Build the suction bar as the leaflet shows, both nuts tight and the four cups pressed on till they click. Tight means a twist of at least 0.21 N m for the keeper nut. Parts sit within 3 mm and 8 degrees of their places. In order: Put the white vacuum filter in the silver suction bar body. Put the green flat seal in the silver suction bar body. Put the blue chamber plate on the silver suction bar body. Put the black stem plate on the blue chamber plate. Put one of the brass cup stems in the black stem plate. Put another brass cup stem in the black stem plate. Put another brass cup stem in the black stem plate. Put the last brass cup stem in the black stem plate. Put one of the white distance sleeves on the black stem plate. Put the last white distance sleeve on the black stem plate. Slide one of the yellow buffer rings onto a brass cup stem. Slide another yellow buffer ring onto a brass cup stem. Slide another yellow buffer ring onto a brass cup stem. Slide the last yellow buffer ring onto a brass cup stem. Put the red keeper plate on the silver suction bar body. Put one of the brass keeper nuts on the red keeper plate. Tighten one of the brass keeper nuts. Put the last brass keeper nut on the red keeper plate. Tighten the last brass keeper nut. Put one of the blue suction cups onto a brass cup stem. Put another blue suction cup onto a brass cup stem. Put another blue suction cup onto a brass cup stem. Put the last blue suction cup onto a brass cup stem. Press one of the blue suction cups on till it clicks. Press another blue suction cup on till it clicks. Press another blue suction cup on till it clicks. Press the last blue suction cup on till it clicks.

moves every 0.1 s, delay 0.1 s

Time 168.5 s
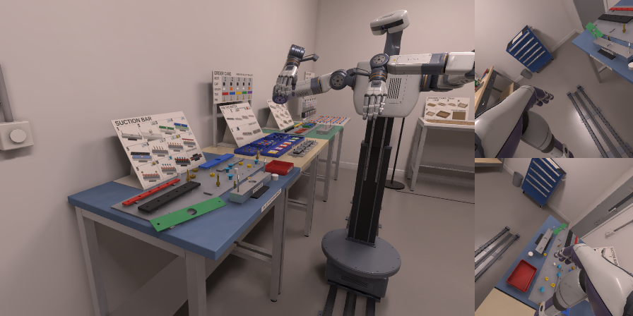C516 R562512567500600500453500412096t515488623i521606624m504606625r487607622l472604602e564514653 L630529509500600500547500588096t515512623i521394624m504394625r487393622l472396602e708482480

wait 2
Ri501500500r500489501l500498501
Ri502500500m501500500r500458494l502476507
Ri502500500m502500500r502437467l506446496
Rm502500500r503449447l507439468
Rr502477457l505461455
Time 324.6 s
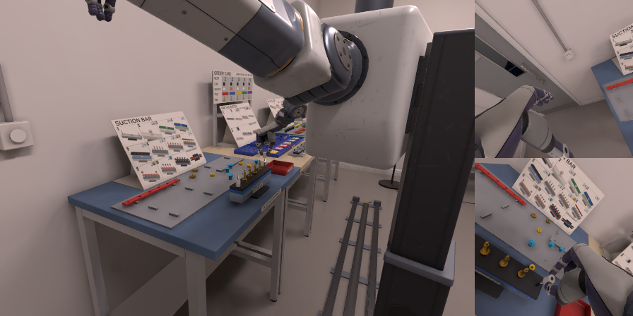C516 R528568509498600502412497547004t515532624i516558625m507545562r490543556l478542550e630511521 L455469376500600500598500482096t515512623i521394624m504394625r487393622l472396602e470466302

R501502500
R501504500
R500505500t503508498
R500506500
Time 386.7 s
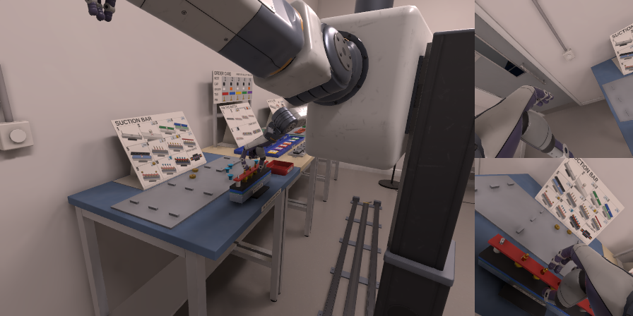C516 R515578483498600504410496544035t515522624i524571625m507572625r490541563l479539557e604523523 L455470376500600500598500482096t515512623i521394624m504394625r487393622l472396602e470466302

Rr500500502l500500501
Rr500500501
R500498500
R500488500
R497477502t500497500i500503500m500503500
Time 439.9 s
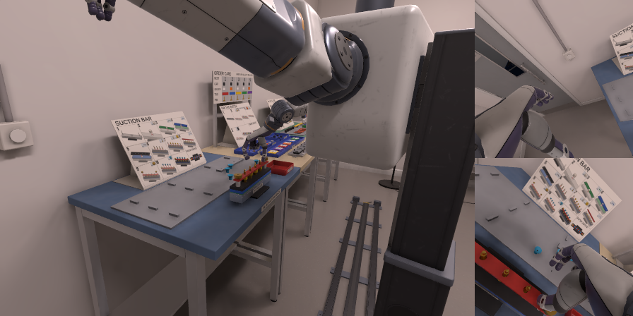C516 R518574509500600500408500538055t520510625i524579625m506579625r490540566l478540559e618508525 L455470375500600500598500482096t515512623i521394624m504394625r487393622l472396602e470466302

R515501516t491504499
R520502506t491499500
R520501497t493494500
R514501488t497491501
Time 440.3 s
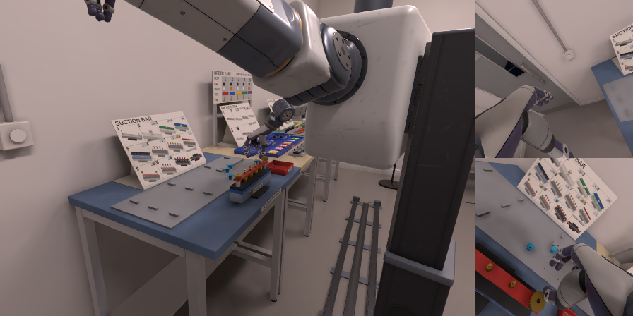C516 R521574515500600500408500539040t514524623i524579625m506579625r490540566l478540559e623506524 L455470376500600500598500482096t515512623i521394624m504394625r487393622l472396602e470466302

R506501482t501489501
R496501482t504491501e493502502
R488500485t508494501e484502504
R483500493t511500501
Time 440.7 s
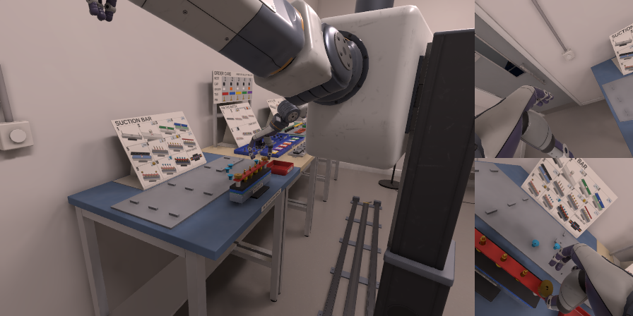C516 R524574510500600500408500538053t505511623i524579625m506579625r490540566l478540559e625506524 L455469376500600500598500482096t515512623i521394624m504394625r487393622l472396602e470466302

R481499502t512506501
R485499511t509512501
R493499518t503515500
R503500520t497514500
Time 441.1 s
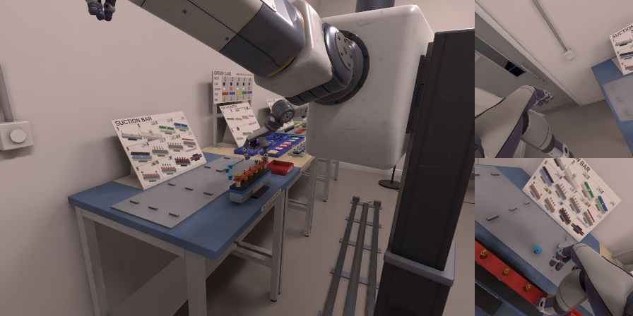C516 R518574509500600500408500538060t521505624i524579625m506579625r490540566l478540559e618507525 L455469375500600500598500482096t515512623i521394624m504394625r487393622l472396602e470466302

R513501517t495509500
R519502508t493503500
R520502498t491496500
R516502489t491490501
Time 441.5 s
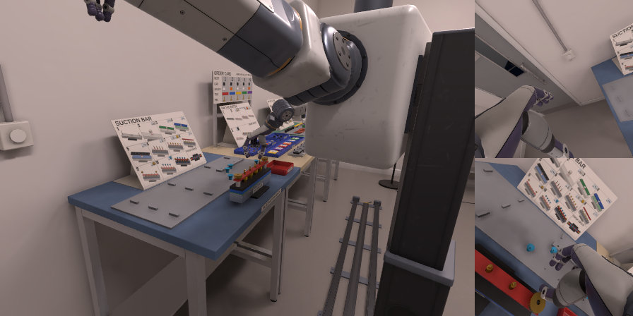C516 R520574515500600500408500538037t522527623i524579625m506579625r490540566l478540559e622506524 L455470376500600500598500482096t515512623i521394624m504394625r487393622l472396602e470466302

R509502482t493484502
R500502480t499480502
R491502482t505479502
R485501488t510484502
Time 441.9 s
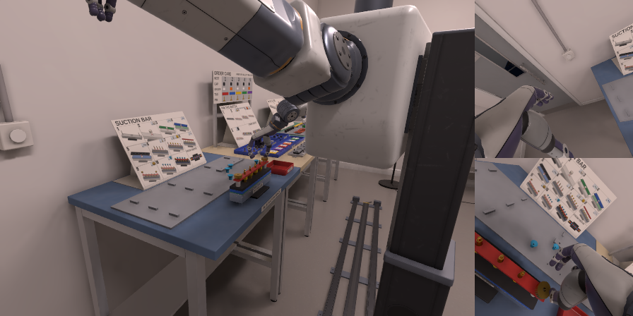C516 R524574512500600501408500538042t502522622i524579625m506579625r490540566l478540559e625506524 L455469376500600500598500482096t515512623i521394624m504394625r487393622l472396602e470466302

R481500497t515495502
R484499508t516505502
R490499517t513512501
R500500520t505517500
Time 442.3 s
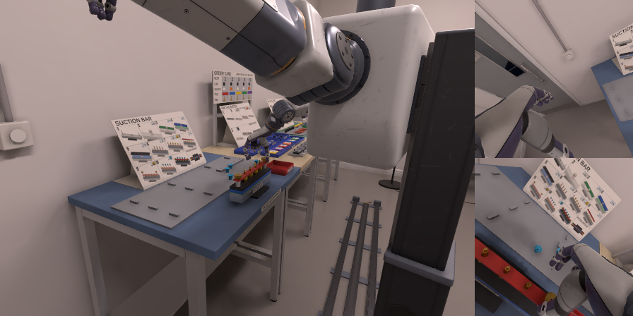C516 R519574509500600500407500538067t517497624i524579625m506579625r490540566l478540559e619508525 L456469375500600500598500482096t515512623i521394624m504394625r487393622l472396602e470466302

R510500518t499519500
R517500511t491516500
R520501504t486511500
R516501497t480505501
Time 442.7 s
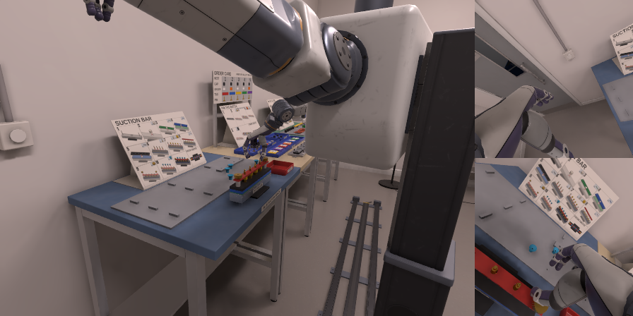C516 R520574513500600499408500539048t536516623i524579625m506579625r490540566l478540559e622507524 L455470375500600500598500482096t515512623i521394624m504394625r487393622l472396602e470466302

R511502492t477498501e506496499
R503502491t476492502
R496502493t477489501
R488502498t480491500
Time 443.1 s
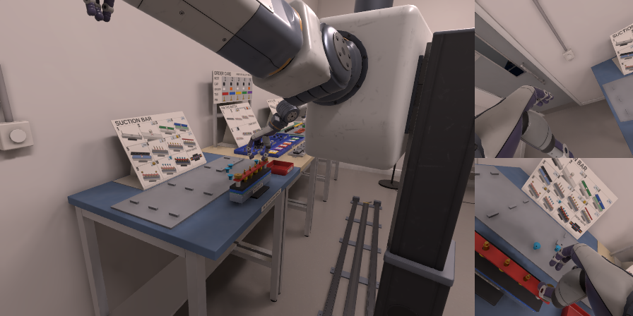C516 R523574509500600500408500539042t525523623i524579625m506579625r490540566l478540559e624506524 L455470375500600500598500482096t515512623i521394624m504394625r487393622l472396602e470466302

R485502506t482494499
R487501513t486497499
R494500520t487504499
R502500523t488510499
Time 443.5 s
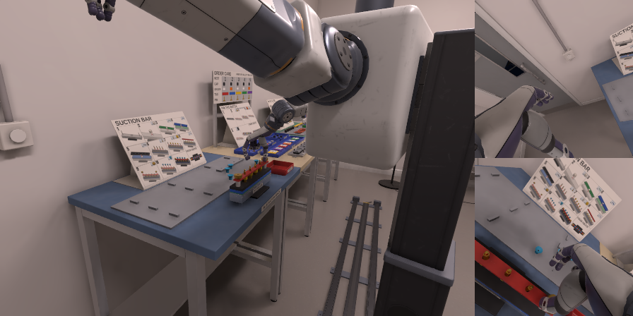C516 R518574508500600499408501539060t514504624i524579625m506579625r490540566l478540559e618508525 L455470375500600500598500482096t515512623i521394624m504394625r487393622l472396602e470466302

R510500523t485514498
R516501519t481517498
R520501512t478516498
R518502506t475514498
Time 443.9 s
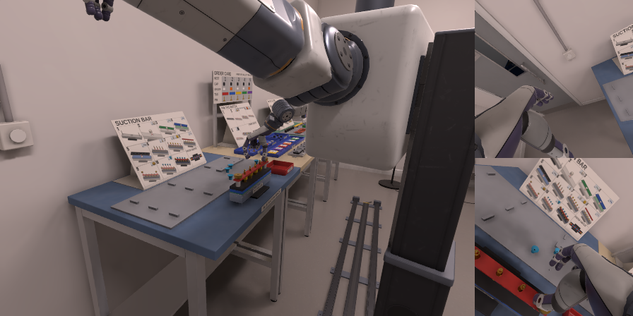C516 R519574511500600499408500539056t528508624i524579625m506579625r490540566l478540559e621507525 L455470374500600501598500482096t515512623i521394624m504394625r487393622l472396602e470466302

R513502500t472509497
R505502497t471504497
R496501497t472502497
R488501502t474504496
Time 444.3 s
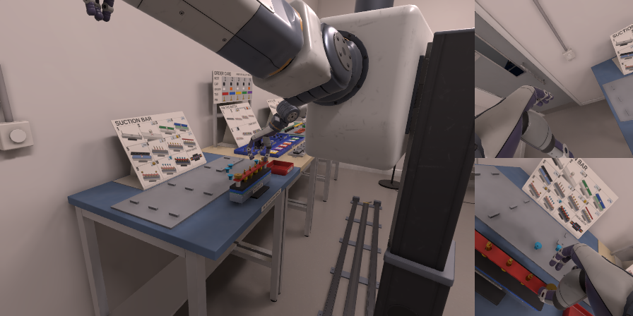C516 R523574508500600499408500539047t520517624i524579625m506579625r490540566l478540559e624507524 L455470375500600500598500482096t515512623i521394624m504394625r487393622l472396602e470466302

R483501509
R485500517t485510496
R490500524t488516497e496494502
R499500527t487521497
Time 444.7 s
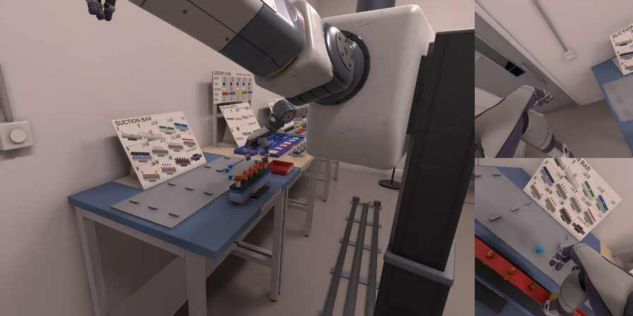C516 R519574507500600499408501539061t510503624i524579625m506579625r490540566l478540559e619508525 L455469375500600500598500482096t515512623i521394624m504394625r487393622l472396602e470466302

R510501527t484520497
R518502522t480517496
R521502505t495500500
R516499491t511491503
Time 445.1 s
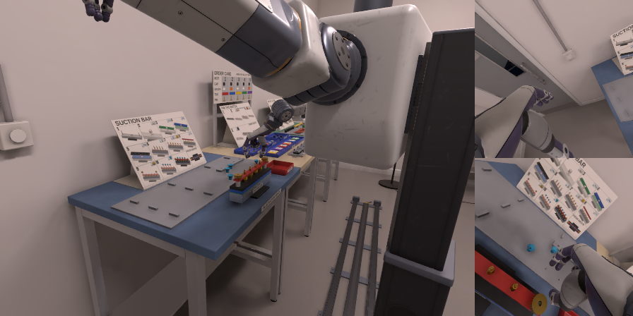C516 R520574515500600500408500539039t500525621i524580625m506579625r490540566l478540559e622506525 L455470376500600500598500482096t515512623i521394624m504394625r487393622l472396602e470466302

R508499483t514489503
R501500482t511492502
R499500484t509496501
R500498487t510500501
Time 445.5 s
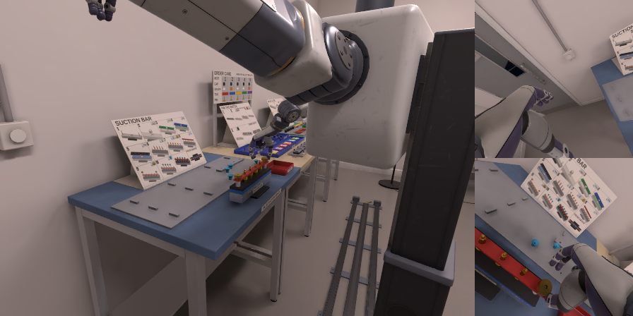C516 R525574511500600501408500538051t507514624i524580625m506579625r490540566l478540559e626506524 L455469375500600500598500482096t515512623i521394624m504394625r487393622l472396602e470466302

R503494489t509503500
R504493492t502502500
Rt499501500
Rt497500500
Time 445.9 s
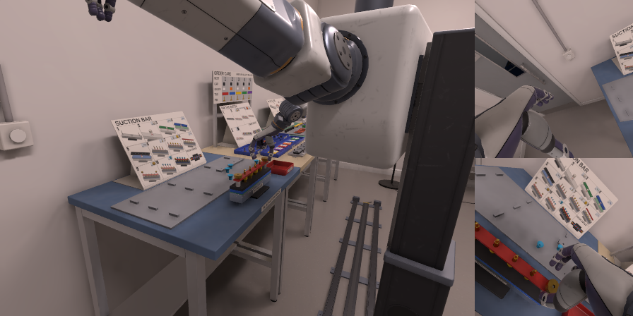C516 R526573506500600500408500538050t518514624i524580625m506579625r490540566l478540559e626506523 L455470376500600500598500482096t515512623i521394624m504394625r487393622l472396602e470466302

hold
hold
R499504502
R497507503
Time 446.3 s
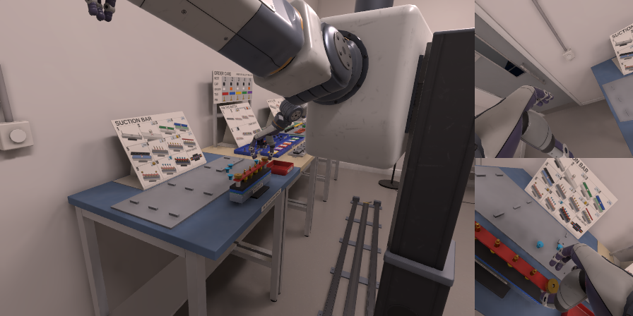C516 R526572506500600500408500538050t515514624i524580625m506579625r490540566l478540559e626506523 L455470376500600500598500482096t515512623i521394624m504394625r487393622l472396602e470466302

R494506503
R490502503
R485500504
R482500506
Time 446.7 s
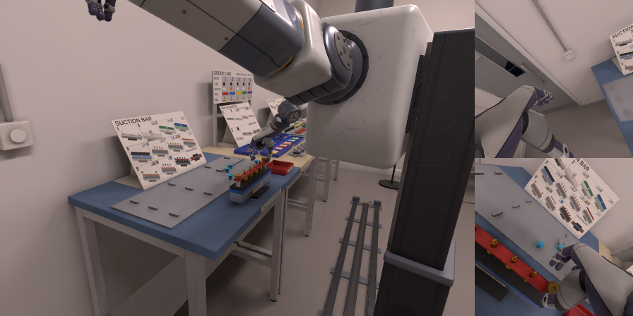C516 R524574507500600500408500538051t515514624i524580625m506579625r490540566l478540559e624507524 L455469376500600500598500482096t515512623i521394624m504394625r487393622l472396602e470466302

R483500511t500505500
R488500517t498508500
R497500520t495509500
R507500520t492507499
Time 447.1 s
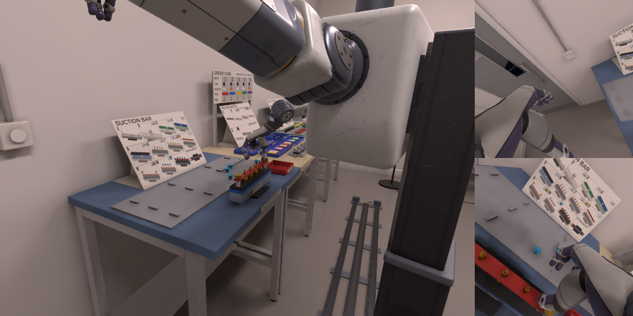C516 R517574510500600500408500538053t521511625i524580625m506579625r490540566l478540559e618508525 L455470375500600500598500482096t515512623i521394624m504394625r487393622l472396602e470466302

R515501513t490502499
R519501505t492497500
R518501494t496495500
R513501487t500493501
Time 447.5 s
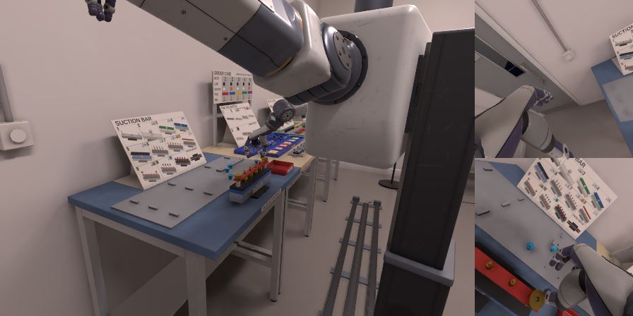C516 R521574515500600500408500538043t511521623i524580625m506579625r490540566l478540559e623506524 L455469376500600500598500482096t515512623i521394624m504394625r487393622l472396602e470466302

R503500483t501495500e499499500
R495500483t505495501e490499503
R487500487t507497501e484504504
R482499493t510501501e482506504
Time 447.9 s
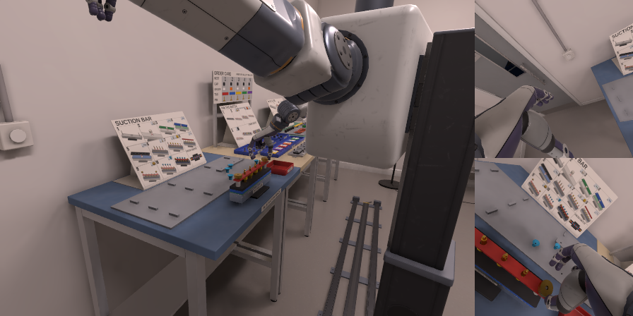C516 R524574510500600500408500538053t506511624i524580625m506579625r490540566l478540559e625506524 L455469376500600500598500482096t515512623i521394624m504394625r487393622l472396602e470466302

R481499502t510506501
R483499511t508512500
R491500518t503514500
R500499520t497514499
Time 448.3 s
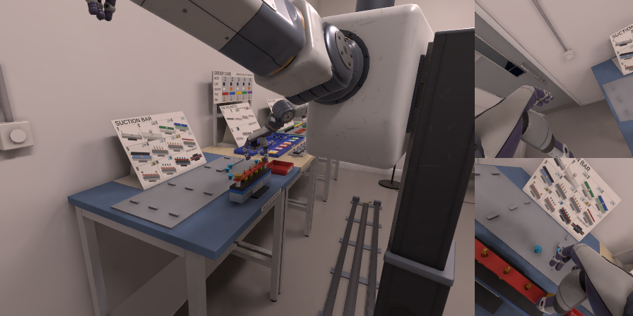C516 R519574509500600500408500538059t521505625i524580625m506579625r490540566l478540559e619507525 L455469375500600500598500482096t515512623i521394624m504394625r487393622l472396602e470466302

R511500517t494509499
R517500510t492503500
R519501500t491497501
R516501492t492492501
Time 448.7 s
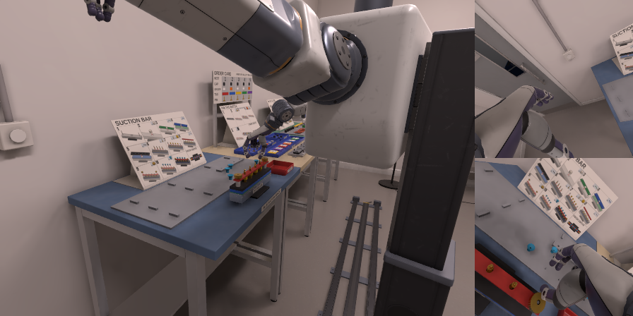C516 R520574515500600500408500538038t520526623i524580625m506579625r490540566l478540559e622506524 L455470376500600500598500482096t515512623i521394624m504394625r487393622l472396602e470466302

R509501485t495486502
R501501481t500484502
R492501482t505483502
R486501485t510484502
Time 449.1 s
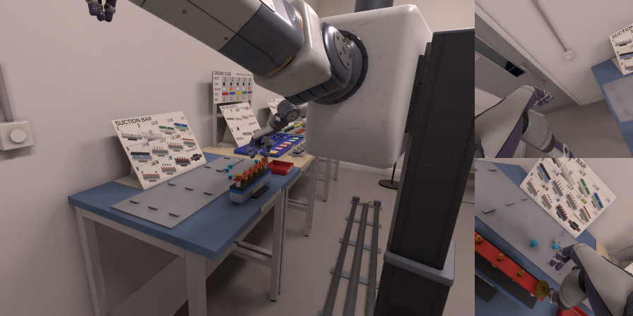C516 R524574512500600501408499538041t504524622i524580625m506579625r490540566l478540559e625506524 L455469376500600500598500482096t515512623i521394624m504394625r487393622l472396602e470466302

R483501492t517487502
R484501498t523492503
R488501504t527498503
R494501509t530505503
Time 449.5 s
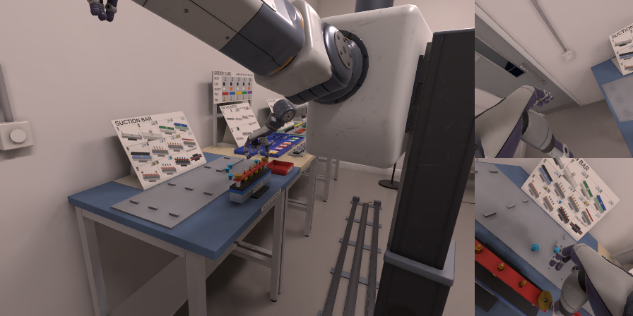C516 R520574511501600501407500537060t496504621i524580625m506579625r490540566l478540559e620507525 L456469376500600500598500482096t515512623i521394624m504394625r487393622l472396602e470466302

R502501509t530510502
R507500507t529514501e509495498
R509500504t524516500e511494498
R508500502t519516499
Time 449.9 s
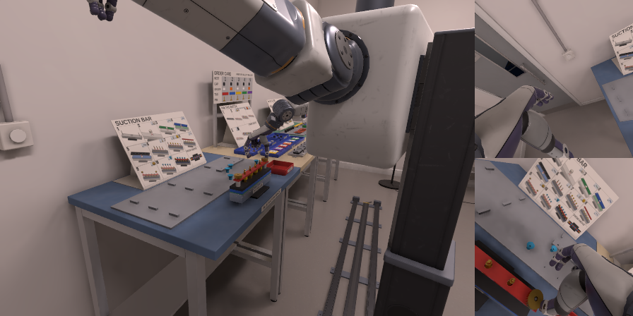C516 R521574516501600500407501537061t515503624i524580625m506579625r490540566l478540559e622506524 L456469376500600500598500482096t515512623i521394624m504394625r487393622l472396602e470466302

R506497503t514515498
R503493504t511513498
R500493504
R498496501t502507499
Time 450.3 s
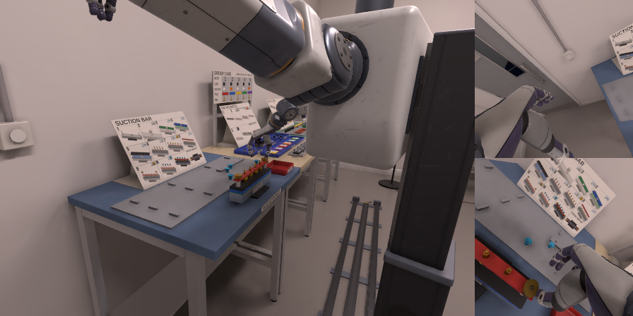C516 R524573518500600500407500537048t527516624i524580625m506579625r490540566l478540559e626504524 L455469376500600500598500482096t515512623i521394624m504394625r487393622l472396602e470466302

Rt499504500
Rt498502501
Rt495498501
R500496500t490500501i500498500m500498500
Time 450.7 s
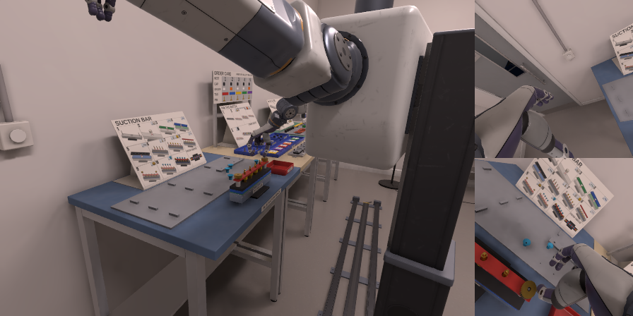C516 R524572518500600500407500538043t527522624i524580625m506579625r490540566l478540559e626504524 L455469376500600500598500482096t515512623i521394624m504394625r487393622l472396602e470466302

R500489501t490497500i500497500m500497500
R505487490497491501500t493497500
R515493471492476501500
R517499466491465502500
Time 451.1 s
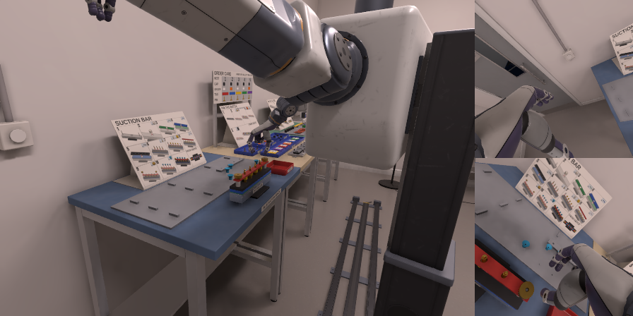C516 R524569517500600499406500534043t517519624i524577626m506577625r490540566l478540559e628503523 L455470376500600500598500482096t515512623i521394624m504394625r487393622l472396602e470466302

R510501480494462502500t499499500
R502503495497462501500
R498508501499461500500
R498513501499460500500t500501500i500499500m500499500
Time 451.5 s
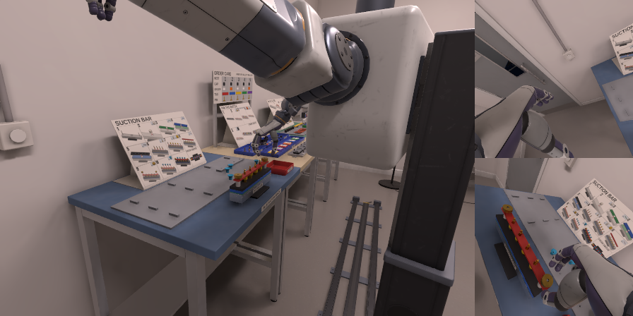C516 R530569508502600491401500486044t515517624i524577626m506576625r490540566l478540559e631501522 L456469375500600500598500482096t515512623i521394624m504394625r487393622l472396602e470466302

R499513500500459500500t500508499i499496499m500496499r500500499l501500499
R500510500500458500500t500501500i500499500m500499500r500501500l501500500e467509508
R500506500500458500500t500510499i499494500m500495499r500500499l500500499e463506508
R499502500500461500500t500503500i500496500m500496500r500500501l500500501
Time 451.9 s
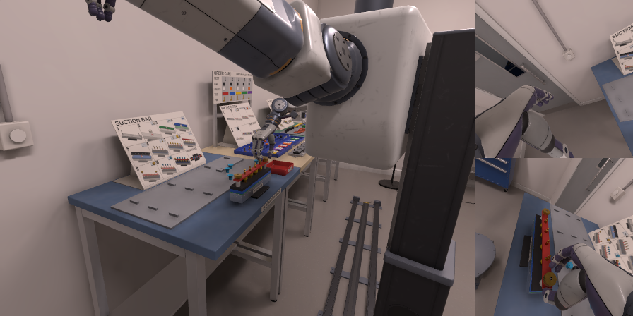C516 R529574508507600493424500435037t515522624i524574625m506574625r490540566l479540559e620505525 L455469376500600500598500482096t515512623i521394624m504394625r487393622l472396602e470466302

R499500500500476500500i500495500m500496500
Rt500501501i500495500m500496501
Ri500496500m500496500
R501500500500500500500t500503500i500495500m500495500
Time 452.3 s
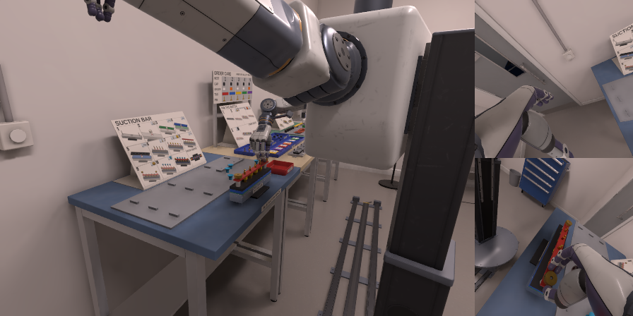C516 R529574509509600495452500412029t515525624i523569625m506569625r490540566l479539560e611507526 L455470376500600500598500482096t515512623i521394624m504394625r487393622l472396602e470466302

Rt500505500i500495500m500495500
R500501500i500495500m501500500
Rt500504500i500501500m500501500
Rt500507498i499496499m500495498r500500499l500500499
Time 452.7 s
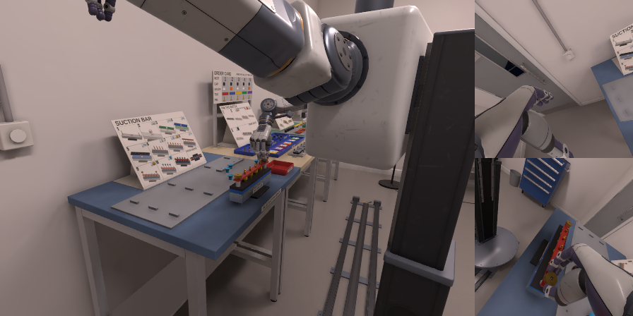C516 R529574508509600495452500412022t515528625i524564626m506566626r490540567l479540560e611507526 L455470376500600500598500482096t515512623i521394624m504394625r487393622l472396602e470466302

Rt501516495i499492497m499490496r500500497l500500497
Rt502517494i499489497m499488496
Rt502518494i499489497r500500497l501500497
Rm500488496r500500497l501501498
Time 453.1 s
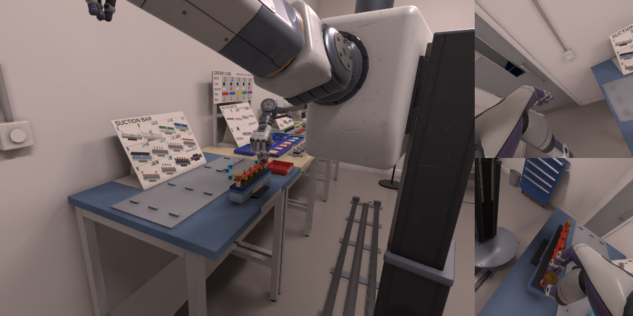C516 R529574508509600495452500412019t515530624i524563625m506565625r490540564l479540557e611507526 L455470376500600500598500482096t515512623i521394624m504394625r487393622l472396602e470466302

Rt502519494r500500497l501501498
Rr500500497l500500498
Rt502520493i498490497r500500497l500500498
R500500501500508500500t502521493l500500498
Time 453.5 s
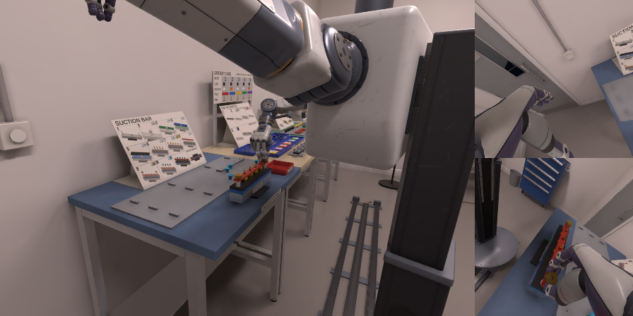C516 R529574508509600495452500412019t515530624i524562625m506565625r490540560l479540554e611507526 L455470376500600500598500482096t515512623i521394624m504394625r487393622l472396602e470466302

R500500501500521500500m499488495r500501497l500501498
R501500501500530500500t503523492i498489496m499487495l500501498
R501500501500533500500t504525490i497488495m499485494
R500500501500533500500r500501499l500501499
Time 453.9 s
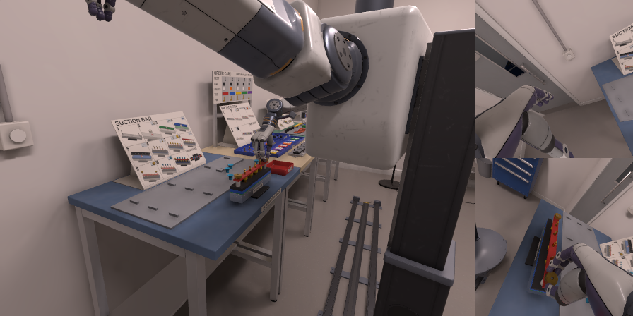C516 R529574508507599493429500429018t513531624i525562625m506565625r490541557l478541552e617506526 L455469375500600500598500482096t515512623i521394624m504394625r487393622l472396602e470466302

R500500501500533500500t506524491
R500500501500533500500i497487496r499501499
R500500501501534500500e518490495
R500500501501534500500
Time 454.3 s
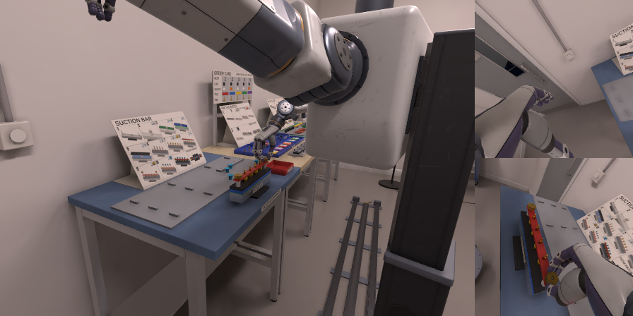C516 R529574508504599490405501468018t513531624i524562625m505565625r490542556l478542551e627504523 L455469375500600500598500482096t515512623i521394624m504394625r487393622l472396602e470466302

R500501501500533500500
R501501501500534500500t509525491r500501499
R501501501500534500500
R501501502500534500500
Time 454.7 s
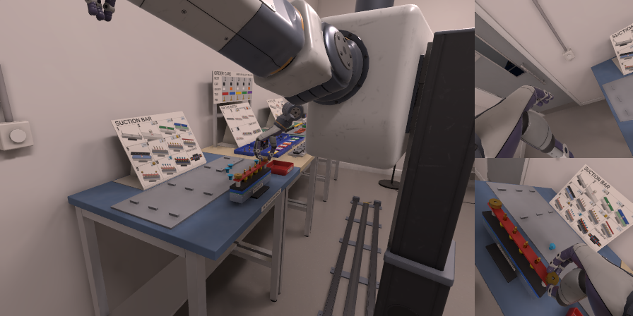C516 R529574508499600490401500513017t510531623i524562625m505566626r490542556l478542551e632502522 L455470375500600500598500482096t515512623i521394624m504394625r487393622l472396602e470466302

R501501502500535500500t512524491r500501500
R501500502500530500500
R501500502500521500500t514524491
R501500503500515499500
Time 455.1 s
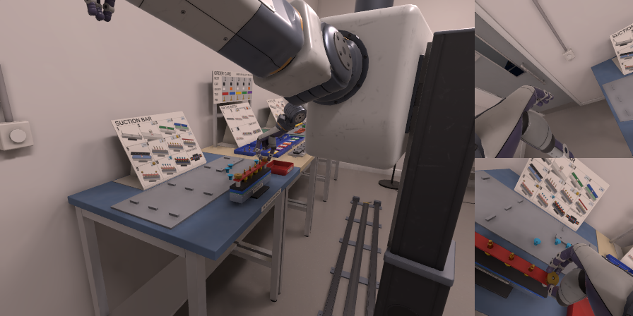C516 R529574507494599491414500552017t510531623i525561625m506566626r490543556l478542551e631505522 L455470375500600500598500482096t515512623i521394624m504394625r487393622l472396602e470466302

R501500501500497500500
Rt515525490m500484493
R501500501
hold
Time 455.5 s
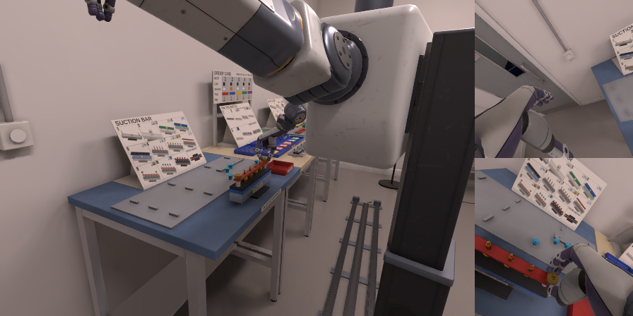C516 R529574507494599491414499551017t512531623i525562625m506566626r490543556l478542551e631505522 L455469376500600500598500482096t515512623i521394624m504394625r487393622l472396602e470466302

Rt514525490i496486495
Rt510517495i497491497m500489496
Rt502504499i499498499m500497499
Rt500499500i500502500m500501500
Rt500497500i500504500m500503500
